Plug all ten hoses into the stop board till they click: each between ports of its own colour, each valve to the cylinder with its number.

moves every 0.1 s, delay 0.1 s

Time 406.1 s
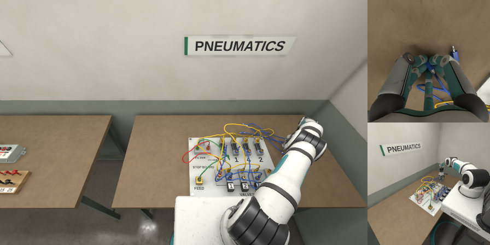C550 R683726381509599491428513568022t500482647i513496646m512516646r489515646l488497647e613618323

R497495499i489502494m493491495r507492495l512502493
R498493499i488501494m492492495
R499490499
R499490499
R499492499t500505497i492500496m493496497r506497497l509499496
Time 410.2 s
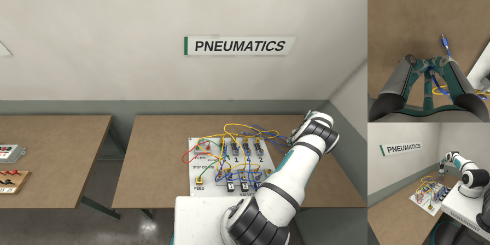C550 R683712381509599491428512568009t500491642i510497644m511511644r490510644l491497645e612604322

R494489498t500528475i459511456m470469457r529470457l543509452
R487479497i459511455m470469456l543509451
R478468496t500527475r530470457l543509452
R470465495501501500500
R464471493503502501500
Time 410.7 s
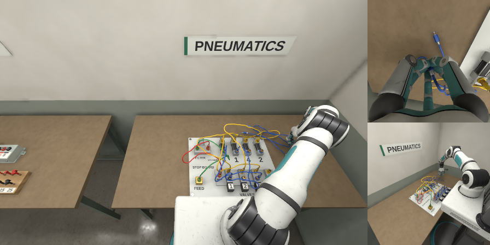C550 R676702380509599492428512568008t500492642i510497644m510510643r491510643l491497644e609592322

R461479493505505502500t500527475i459510456
R461485493509509503500
R461489493513513505500
R460491492516515507500t500528474m469470457r531471457l543508453
R460492491517516508500
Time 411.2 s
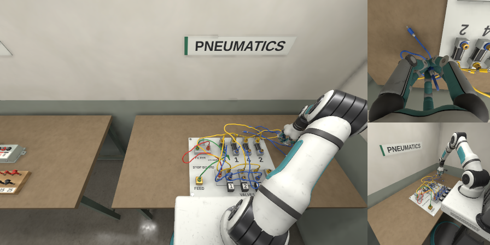C550 R655693377504600508440496580008t500492642i510497644m510510643r491510643l491497645e600567315

R462492492517516508500
R464490492516516509500
R467487491515515510500
R471487491514513510500t500528473i459509457m469471456l543507453
R479503492513511510500
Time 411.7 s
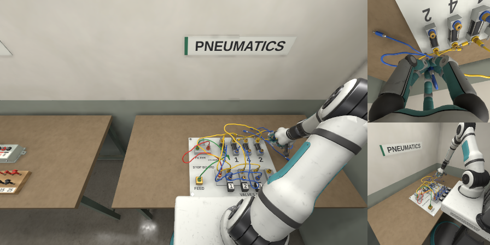C550 R633687373495592539472461588008t500492642i510497644m510510643r491510643l491497645e592550303

R487522494511510509500
R494531497507506506500
R498530498t500529472m468471456r532472457
R499522499501501501500
R499513499
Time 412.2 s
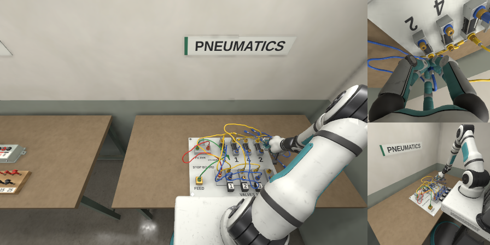C550 R629700372491586550485450585008t500493641i510497644m510511643r491510643l491497645e598556306

R499505499t500528473i460508461m468472459r532473460l542506456
R499501499t500524478i465505469m470477467r531478468l538503465
Rt500521482i469503476m472481473r529482474l534502472
Rt500518487i468503475m471480472r529481473l535502470
Rt500518486
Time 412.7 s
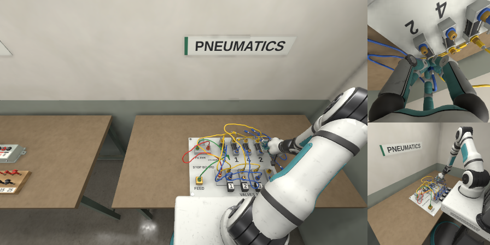C550 R630703372491586550485449585008t500492642i510497644m510511644r491510644l491497645e600559308

Ri468511470m480475474r520475473l533511468
Rt500519485i467511470
Rm479475474l534511468
R500499499500500499500
R499502499499500499500
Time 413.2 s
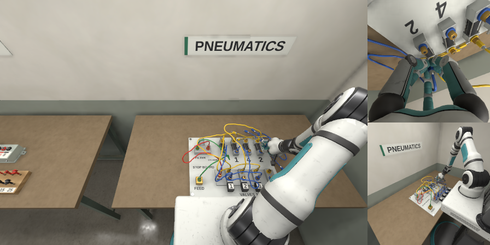C550 R630703372491586550485449585009t500492642i510497644m511510643r490509643l491497645e600559308

R499505499498500499500
R499507499498500499500
R499507499
R499506498
R500505498
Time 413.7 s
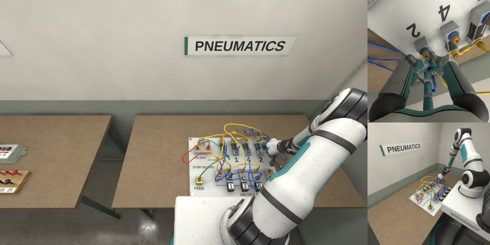C550 R629707372492588547484452586008t500492642i510497644m511510643r490509643l491497645e600561309

R500505499
R499504499
R499503499
R499504500t500522482i464511464m477472468r523472468l537511462
Rt500525479i461512458m475469463r525470462l540512456
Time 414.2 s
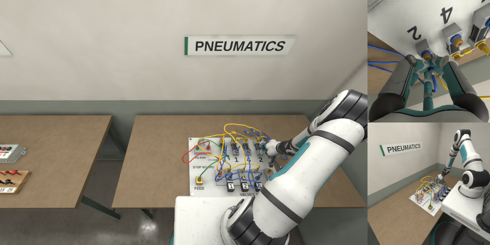C550 R630709372492588548485452586008t500492642i510497644m511510643r490509643l491498645e601563310

Rt500527475i459513452m473467457r527467456l542513449
hold
Rl542513450
hold
R499503500
R500505499
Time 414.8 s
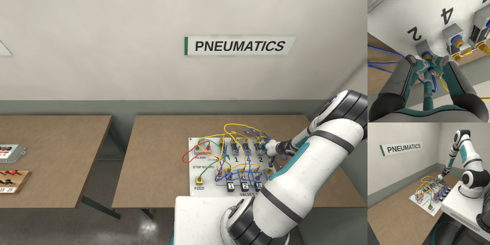C550 R630710372492588547485452586007t500493641i510497644m511510643r490509643l491498644e601563311

R500506500
R499507501
hold
Rt500525477i459512453l542512451
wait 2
R500502500
